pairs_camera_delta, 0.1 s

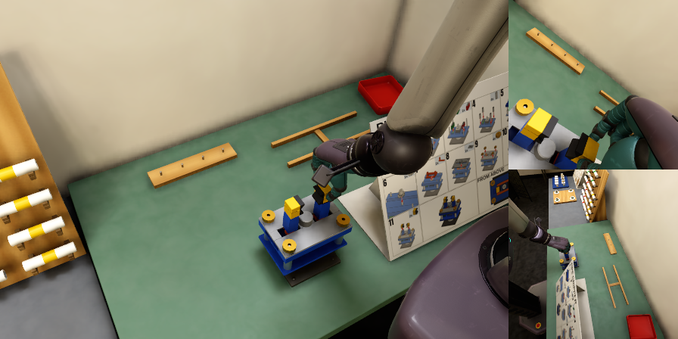R 132 36 811, 0 66 75, -44 -67 60, 8, tips 17 32 124, 16 65 125, 6 45 63, -10 43 56, -22 42 51. Camera 807, 0 -68 -73

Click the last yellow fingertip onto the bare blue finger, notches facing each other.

position x=+1 y=+7 z=+6 rotation rx=-0.1 ry=+0.0 rz=-0.1 grip=-8 thumb thumb_x=+3 thumb_y=+21 thumb_z=-8 index index_x=+3 index_y=-21 index_z=-8 middle middle_x=+0 middle_y=+0 middle_z=+0 ring ring_x=+0 ring_y=-1 ring_z=-1 little little_x=+0 little_y=+0 little_z=+0
